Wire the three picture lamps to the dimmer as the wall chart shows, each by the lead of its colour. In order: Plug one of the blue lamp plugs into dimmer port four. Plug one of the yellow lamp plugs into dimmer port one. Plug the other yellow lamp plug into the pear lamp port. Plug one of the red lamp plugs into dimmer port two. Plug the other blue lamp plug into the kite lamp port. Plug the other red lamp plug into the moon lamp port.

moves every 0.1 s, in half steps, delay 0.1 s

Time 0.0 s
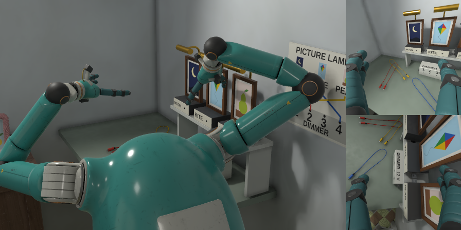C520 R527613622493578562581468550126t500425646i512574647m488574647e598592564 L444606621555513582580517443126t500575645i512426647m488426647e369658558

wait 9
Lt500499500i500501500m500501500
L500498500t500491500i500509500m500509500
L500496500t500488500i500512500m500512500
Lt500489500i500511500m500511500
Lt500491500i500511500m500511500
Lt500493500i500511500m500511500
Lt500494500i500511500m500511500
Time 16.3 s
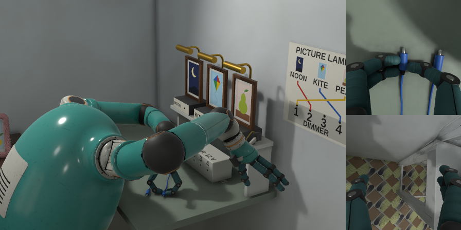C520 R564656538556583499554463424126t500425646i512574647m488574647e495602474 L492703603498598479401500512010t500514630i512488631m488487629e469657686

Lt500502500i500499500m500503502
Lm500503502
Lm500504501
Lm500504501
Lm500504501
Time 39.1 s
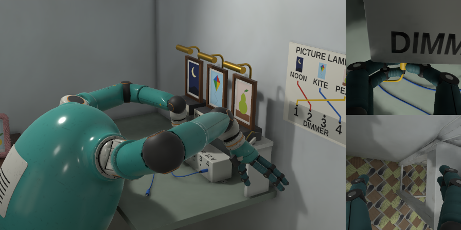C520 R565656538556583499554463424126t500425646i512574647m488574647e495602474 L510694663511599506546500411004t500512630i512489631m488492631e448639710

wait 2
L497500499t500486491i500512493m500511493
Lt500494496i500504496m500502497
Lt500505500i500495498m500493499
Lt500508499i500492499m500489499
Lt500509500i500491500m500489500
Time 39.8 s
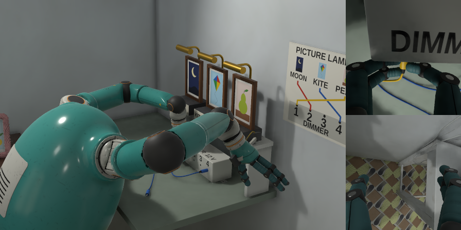C520 R565656538556583499554463424126t500425646i512574647m488574647e495602474 L509694662511599506546500411008t500514630i512488630m488489630e447639710

Lt500506500i500494501m500493501
Lt500502500
hold
L497498499t500499500
L494494496
L488488492
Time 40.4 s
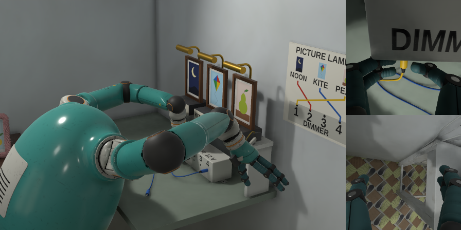C520 R564656538556583499554463424126t500425646i512574647m488574647e495602474 L509694662511599506546500411023t500521629i512481630m488481631e447639710

L479482488
L465474481
L450464477501502502500
L438456480502516499500
L430460490504536498500
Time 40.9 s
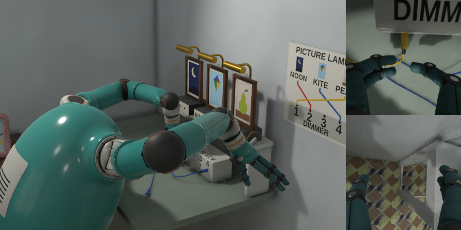C520 R565656538556583499554463424126t500425646i512574647m488574647e495602474 L501688658511599506546500411022t500520629i512481631m488481631e445636711

L431466503504548498500
L440474512504554500500
L449482519507556501500
L460486523507554501500
L466490526508554503500e446482516
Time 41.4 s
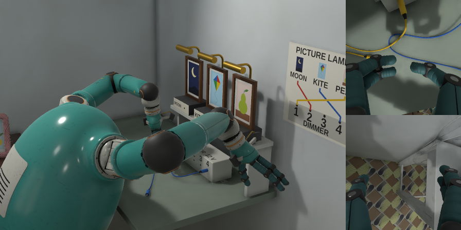C520 R564656538556583499554463424126t500425646i512574647m488574647e495602474 L484679659515599505503505400022t500520629i512481631m488481631e432630717

L469494529508556503500
L472496530509556505500
L477498532510554507500
L483498534510556507500
L483500536508556507500
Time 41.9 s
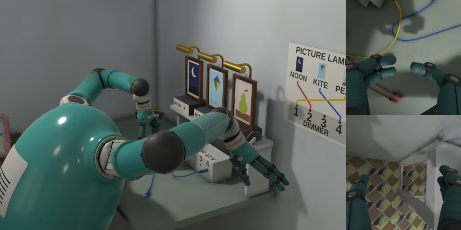C520 R564656538556583499554463424126t500425646i512574647m488574647e495602474 L476678667515599505453512413022t500520629i512481631m488481631e418627720

L486500537505554506500
L490502540503556507500
L496504544499556507500
L501504546493556508500e464494499
L507506549488554508500e469492499
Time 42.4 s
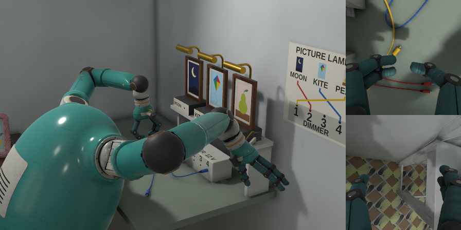C520 R564656538556583499554463424126t500425646i512574647m488574647e495602474 L473678678511599502415510449022t500520629i512481631m488481631e406626721

L514508551485554505500e482500499
L515510548484550503500e492510501
L514512544484544503500
L511520534487536501500
L507530521491522500500
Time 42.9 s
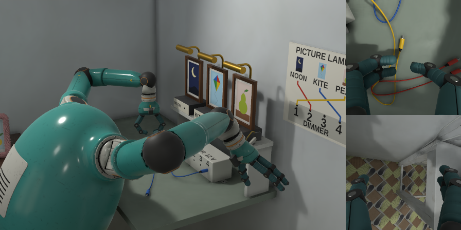C520 R564656538556583499554463424126t500425646i512574647m488574647e495602474 L475680691503599485400502493022t500520629i512481631m488481631e402627721

L502528510496510500500
L502514504
hold
hold
hold
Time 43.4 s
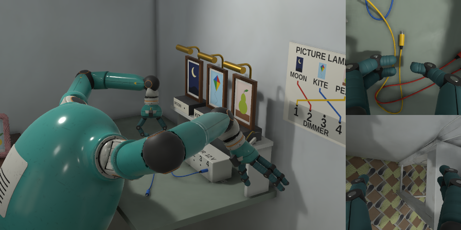C520 R564656538556583499554463424126t500425646i512574647m488574647e495602474 L476685694501598480400502504022t500520629i512481631m488481631e402630721

L501516487501500497500
L502534471
L504548461498502496500
L504554461
L504548474498500496500
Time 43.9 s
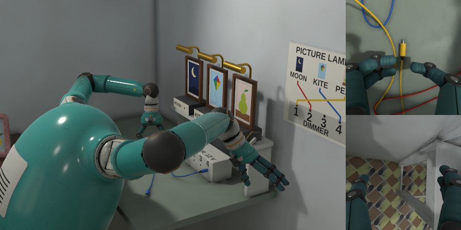C520 R564656538556583499554463424126t500425646i512574647m488574647e495602474 L477693687503598480400504505022t500520629i512481631m488481631e403633722

L501538488
L500528496
L499522498
L500518500
L500514500
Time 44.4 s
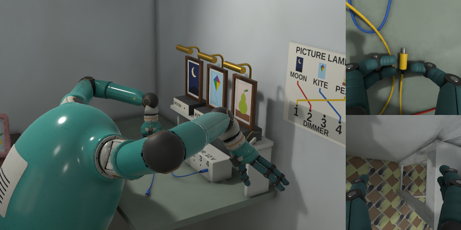C520 R564656538556583499554463424126t500425646i512574647m488574647e495602474 L478702685504598480400505505022t500520629i512481631m488481631e404637722

L498508501m500500501
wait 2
Lt500495500i500505500m500503502
hold
Li500505500m500499501
Lt500497500i500505500
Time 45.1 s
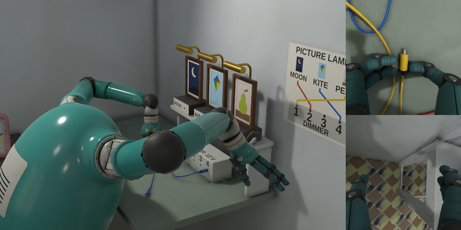C520 R564656538556583499554463424126t500425646i512574647m488574647e495602474 L478703685505598480400506505017t500517629i512483631m488482630e404638722

Lt500497500i500505500m500498501
Li500505500
Lt500497500i500505500
Lt500499499i500502499m500501501
Lt500498498i500503498m500502500
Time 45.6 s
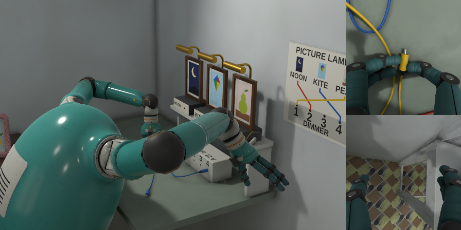C520 R564656538556583499554463424126t500425646i512574647m488574647e495602474 L478703685505598480400506505011t500513630i512489631m488481629e404638722

Lm500502501
hold
Lt500497498i500503498m500503500
Li500504498
Lt500496498m500503500
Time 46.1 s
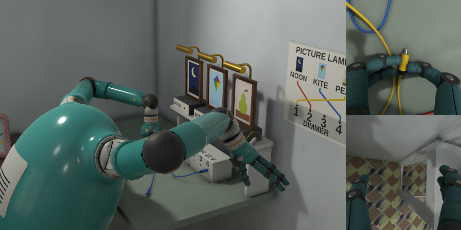C520 R564656538556583499554463424126t500425646i512574647m488574647e495602474 L478703685505598480400506505011t500513629i512489631m488482629e404638722

Lm500503500
Li500505497m500503500
L496502502t500495497i500506497m500504500
L496500502
L498500501t500494497i500507497m500504500
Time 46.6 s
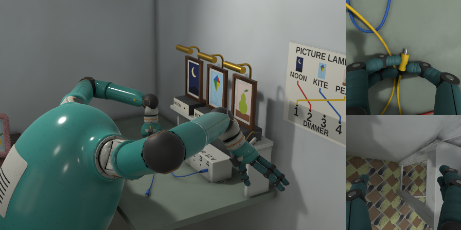C520 R565656538556583499554463424126t500425646i512574647m488574647e495602474 L478703685505598480400506505009t500513629i512489631m488484628e404638722

Lt500493496i500508496
Lm500503499
Lt500493496i500509495m500503499
Li500509496m500502500
Lt500492495i500510495m500504499
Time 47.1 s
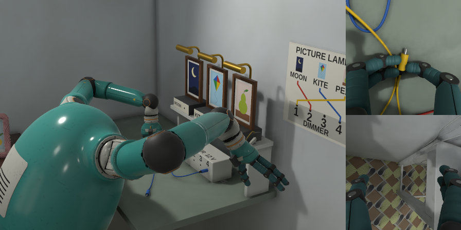C520 R564656538556583499554463424126t500425646i512574647m488574647e495602474 L478703685504598480400506505007t500512629i512489631m488486628e404638722

Lt500490494i500511494m500505498
hold
L500498500
L500496500i500512494
L500494500
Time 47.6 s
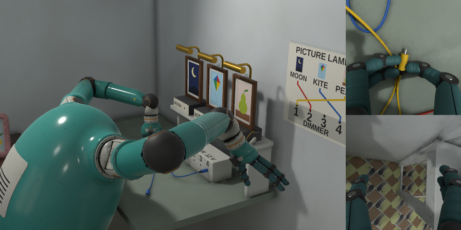C520 R564656538556583499554463424126t500425646i512574647m488574647e495602474 L478703685504598480400505505007t500512629i512489631m488486628e404638722

L500490500
L500486500
L500486500
L500488500
hold
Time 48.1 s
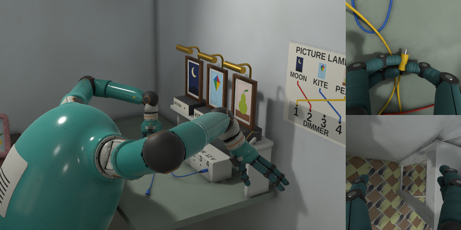C520 R564656538556583499554463424126t500425646i512574647m488574647e495602474 L477700685504598480400505505007t500512629i512489632m488486628e404637722

hold
hold
L487504501500488504500
L477510502499478507500
L475514503499478507500
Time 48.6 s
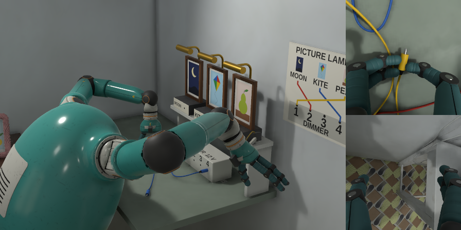C520 R565656538556583499554463424126t500425646i512574647m488574647e495602474 L476700685504598480400503498007t500512629i512489632m488486628e403636722

L479516503499482507500
L487514501
L496508500
L500504500500498500500
hold
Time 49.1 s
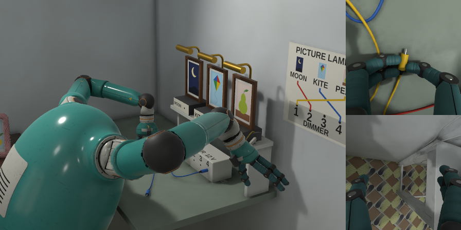C520 R564656538556583499554463424126t500425646i512574647m488574647e495602474 L472703685502598479401500488007t500512629i512489632m488486628e400636722

L500500500500500500500t500489493m500506498
Lt500490494m500505499
Lt500492495i500509495m500504498
Lt500497498i500503498m500501499
Lt500501500i500499500m500499500
Lt500502500i500498500m500497500
Lt500504500i500496500m500496500
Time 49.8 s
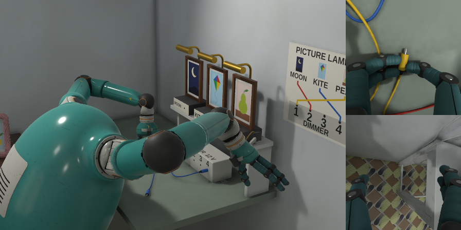C520 R564656538556583499554463424126t500425646i512574647m488574647e495602474 L472703685502598479401500488007t500512629i512489632m488486629e400636722

Lt500505500i500495500m500495500
Lt500507500i500493500m500495501
Lt500505500i500495499m500498501
Lm500500501
hold
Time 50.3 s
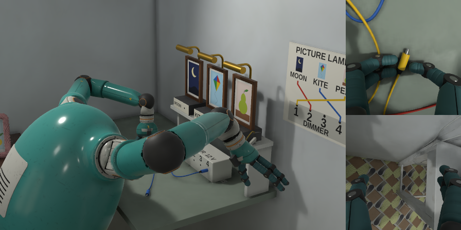C520 R564656538556583499554463424126t500425646i512574647m488574647e495602474 L472703685502598479401500488021t500519629i512482631m488481629e400636722

Lm500500501
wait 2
L502500499500514500500e509494500
L502500499500528500500
L504500500500530500500
L503502501500526500500
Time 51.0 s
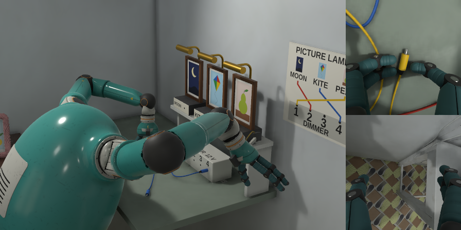C520 R564656538556583499554463424126t500425646i512574647m488574647e495602474 L472703685500598479400500501022t500520629i512481631m488481630e402635722

L503504501499516498500
L500506500
hold
Lm500498502
hold
Lm500497503
Lt500496500i500504500m500502502
Lt500495500i500505500m500503502
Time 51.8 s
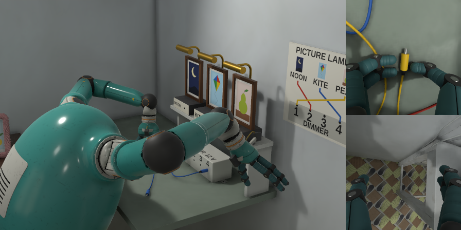C520 R564656538556583499554463424126t500425646i512574647m488574647e495602474 L473703685499598479401501511022t500520629i512481631m488482629e403636722

Lt500495500i500505500m500504501
Lt500496500i500505500m500504501
Lt500497500i500505500m500504501
Lt500497500i500505500m500504501
Lt500497500i500505500m500504501
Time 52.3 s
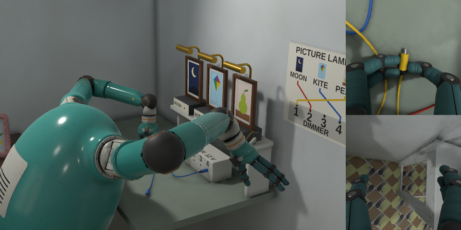C520 R564656538556583499554463424126t500425646i512574647m488574647e495602474 L473703685499598479401501511009t500514629i512488631m488488630e403636722

Lt500502500i500500499m500504501
Lt500495497i500505497m500503499
Lt500489493i500509494m500508496
Lt500484490i500513493m500510494
hold
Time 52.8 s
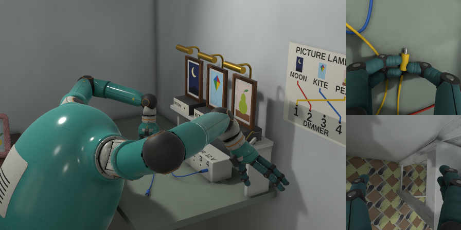C520 R564656538556583499554463424126t500425646i512574647m488574647e495602474 L473703685499598479401501511006t500513629i512490630m488490629e403636722

Lm500511494
hold
hold
L498496501
L497486499
L500470500t500487491m500510495
